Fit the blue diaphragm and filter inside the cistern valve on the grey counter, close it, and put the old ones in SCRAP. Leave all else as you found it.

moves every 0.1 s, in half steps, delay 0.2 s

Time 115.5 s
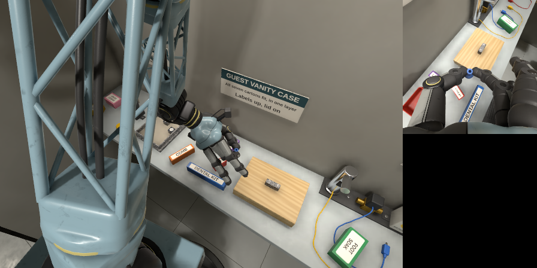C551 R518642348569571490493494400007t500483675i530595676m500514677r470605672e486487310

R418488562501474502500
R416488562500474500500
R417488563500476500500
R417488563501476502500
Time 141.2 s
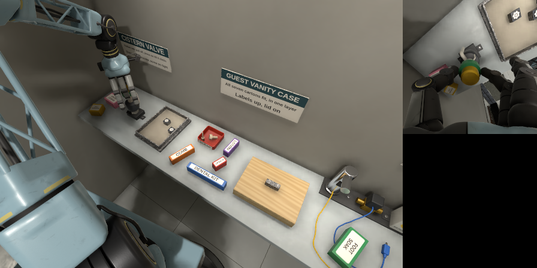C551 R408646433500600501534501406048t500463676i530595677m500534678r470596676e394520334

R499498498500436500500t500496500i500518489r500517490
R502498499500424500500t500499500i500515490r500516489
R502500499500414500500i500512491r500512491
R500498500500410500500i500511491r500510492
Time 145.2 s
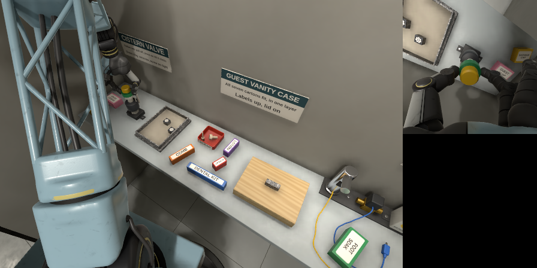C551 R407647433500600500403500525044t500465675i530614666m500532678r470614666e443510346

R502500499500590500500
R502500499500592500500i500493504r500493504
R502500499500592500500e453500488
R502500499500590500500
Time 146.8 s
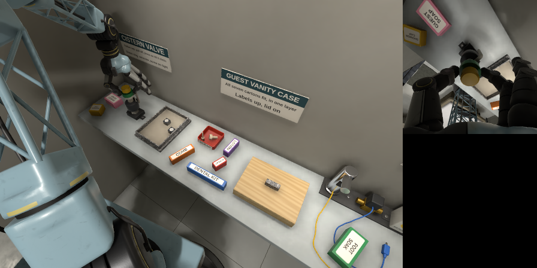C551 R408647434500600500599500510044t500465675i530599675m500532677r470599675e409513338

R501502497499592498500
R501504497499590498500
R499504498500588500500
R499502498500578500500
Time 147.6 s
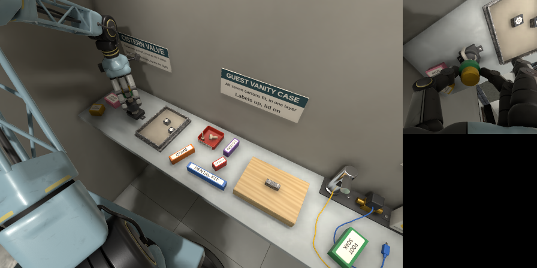C551 R408647434500600500538500408043t500465675i530599675m500532677r470599675e394520334

R502502499t500514496i500499500m500478493r500499500
Rt500505499m500492498
Rt500499500i500501500m500500501r500501500
Ri500501500m500501500r500501500
hold
R500502500500496500500t500499500m500501500
R500502500500484500500t500497500m500502500
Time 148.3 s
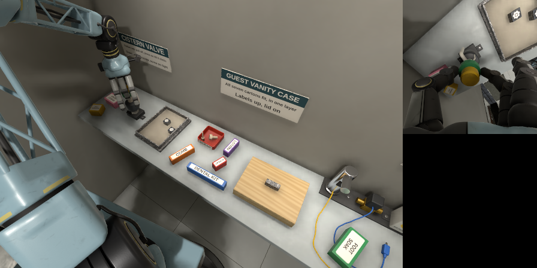C551 R408647433500600500533501406047t500463676i530599675m500534678r470599675e393520334

R502500499500468500500t500494500i500508495m500507500r500508495
R502498499500452500500t500493500i500514491r500514491
R500498500500438500500t500496500i500519487r500519487
R500500500500424500500i500516489m500501500r500516489e527488507
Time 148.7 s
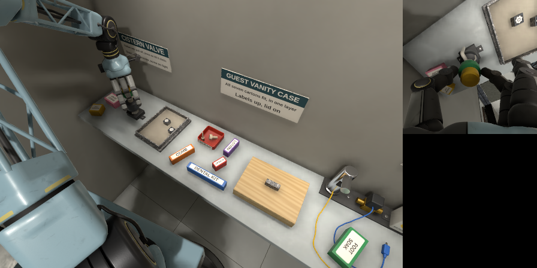C551 R408647433500600500545500411052t500461676i530600674m500536678r470600674e395520334

R500500500500414500500i500512491r500512491
R499498498500410500500i500507494r500507494
R502498499500410500500i500503497
R502498499501410502500i500504496r500503498
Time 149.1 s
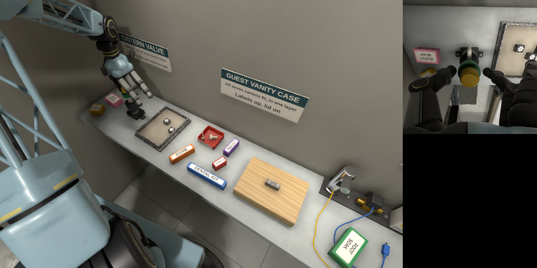C551 R408648433500600500585500448060t500457676i530621660m500541678r470620661e401516336

R500498500499410503500
R500498500500410500500
R500500500500410500500
R499498498500410500500
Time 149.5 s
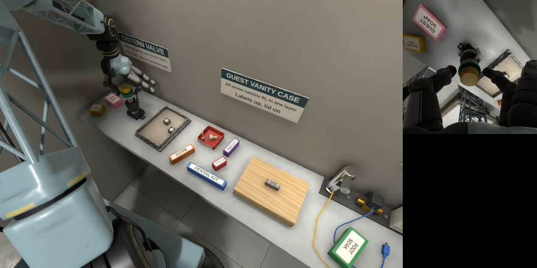C551 R408647433500600500599500514060t500457676i530621660m500540678r470624657e410513338

R502498499501410502500e535492507
R502500499499412503500
R500500500500412500500
R500498500500410500500
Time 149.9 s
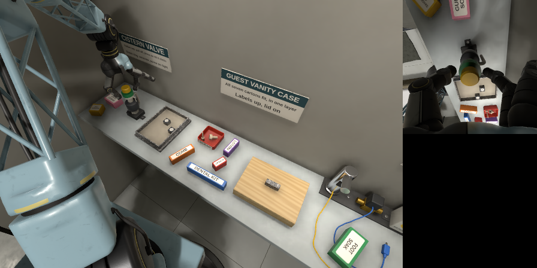C551 R408647433500600500567500574060t500457676i530621660m500540678r470625657e418511339

R501498497500410500500
R502500499500410500500
R502500499500410500500
R500500500500410500500
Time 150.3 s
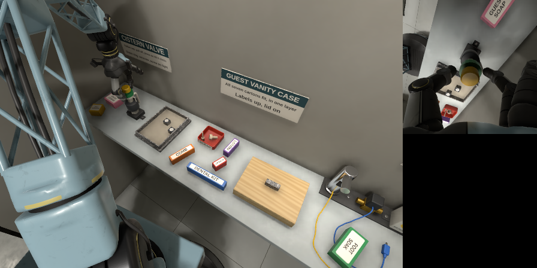C551 R408647433500600500505500600060t500457676i530621660m500540678r470625657e426509341

R500498500498412501500
R502498499498412501500
R502500499500410500500
R500500500500410500500
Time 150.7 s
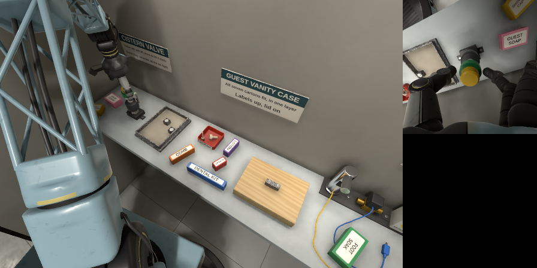C551 R408647433500600500441500580060t500457676i530621660m500540678r470625657e434509344

R500500500500410500500
R502500499501410502500e534504510
R502498499501414502500t500501500i500503497m500499500
R500498500500424500500t500505500m500495500
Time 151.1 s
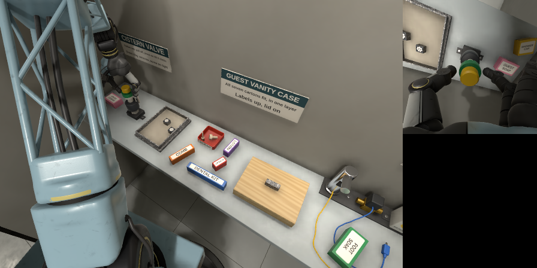C551 R408647433501600500403501524060t500457676i530621660m500540678r470625657e443510346

R500500500500440500500
R500500500500466500500i500504496m500495500
Rt500505500m500495500
Rm500495500
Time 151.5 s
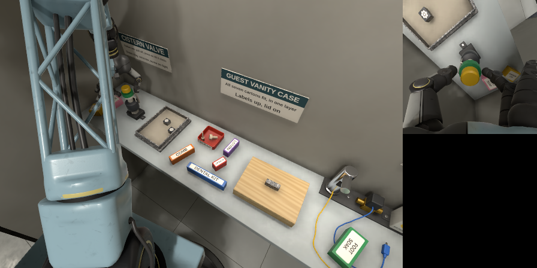C551 R408647433500600500405500467054t500460676i530620661m500537678r470625657e450511348

Rt500505500m500500501
Rt500505499i500504496m500491498r500499501
Rt500518495i500501499m500471490r500494505
R500500500500502500500t500530489i500498502m500453478r500493506
R501498502498514501500t500534487i500495504m500450475r500492506
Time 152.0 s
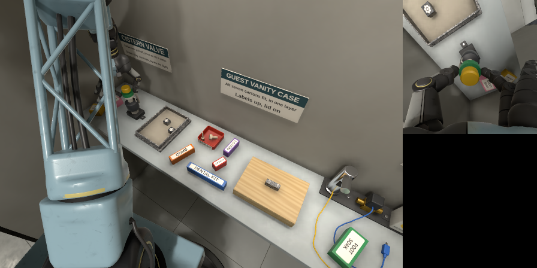C551 R408647433500600500407500463047t500464676i530620661m500534679r470625657e450511348

R499498503498530501500t500535487i500493505m500449475r500492506
R499498503500548500500t500534487i500493505r500492506
R499496503500564500500i500493504r500492505
R499498503500578500500i500493504r500492505
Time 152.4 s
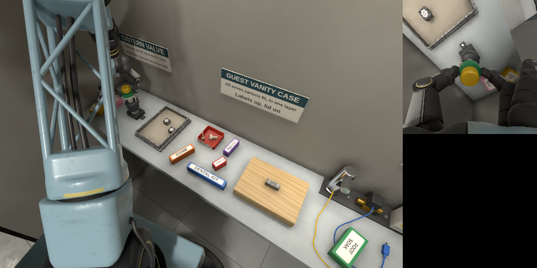C551 R408648433500600499404500474043t500466675i530614666m500532677r470616664e449511348

R501498502500588500500i500493504r500492505
R501498502500592500500i500492504r500492505
R501498502500592500500i500492504r500492505
R501498502502592499500
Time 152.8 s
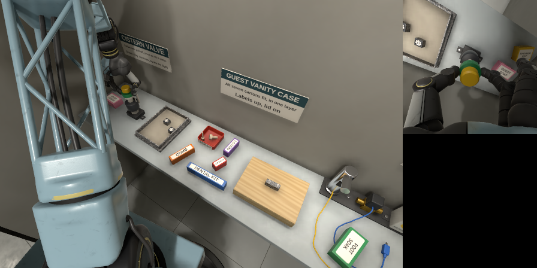C551 R407648433500600499404500529042t500466675i530606671m500532677r470606670e442510346

R501498502502592499500i500494503m500449474r500496502
R503498501502590499500
R503498501500590500500e458498488
R503498501500590500500
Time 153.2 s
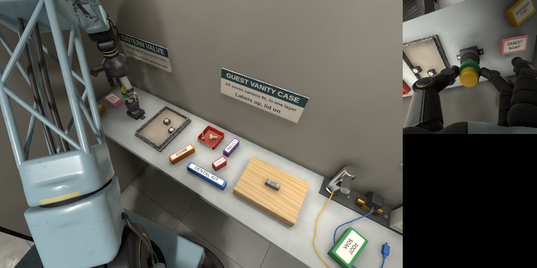C551 R407648433500600500445500584042t500466675i530598675m500532677r470599675e434509344

R503498501500590500500r500498500
R503498501502580499500
R503498501502566499500
R504498500500554500500
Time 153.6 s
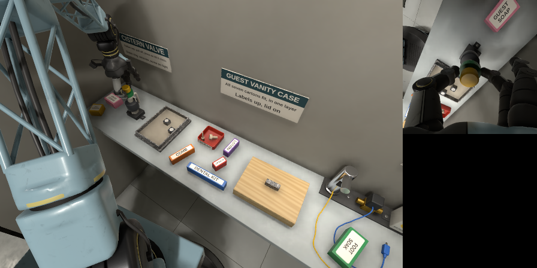C551 R407648433499600500511500599042t500466675i530595676m500532677r470597676e426510342

R504498500500544500500
R503498498499538498500
R503498498499538498500
R503498498500538500500
